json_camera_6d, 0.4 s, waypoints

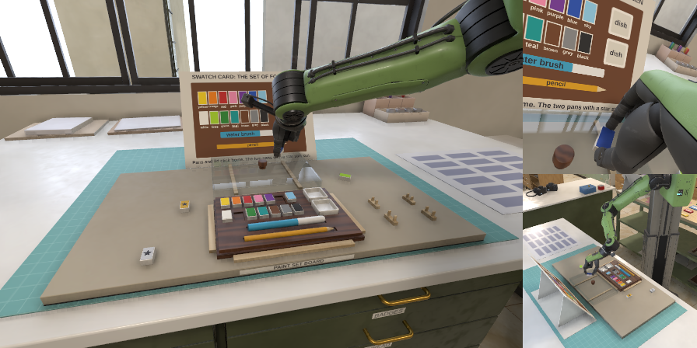R 47 -66 663, -15 72 68, 35 -60 72, 13, tips 15 28 124, 15 68 125, 6 44 63, -10 43 56. Camera 337, 1 -90 -44
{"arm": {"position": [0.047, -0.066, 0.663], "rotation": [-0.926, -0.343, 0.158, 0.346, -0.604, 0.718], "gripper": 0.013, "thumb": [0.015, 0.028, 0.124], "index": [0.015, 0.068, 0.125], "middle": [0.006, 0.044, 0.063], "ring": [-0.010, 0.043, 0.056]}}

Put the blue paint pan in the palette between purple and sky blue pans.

{"arm": {"position": [0.045, -0.001, 0.580], "rotation": [-0.952, -0.262, -0.160, -0.009, -0.497, 0.868], "gripper": 0.000, "thumb": [0.016, 0.039, 0.121], "index": [0.017, 0.057, 0.122], "middle": [0.006, 0.044, 0.063], "ring": [-0.010, 0.042, 0.056]}}
